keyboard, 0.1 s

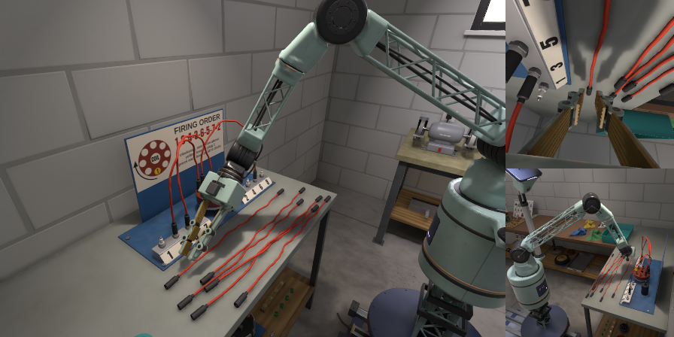R -174 592 591, -43 64 -63, 83 0 -56, 27. Base. Camera 661, 1 47 88, 100 -2 0

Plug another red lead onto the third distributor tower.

> a7 f3 s10
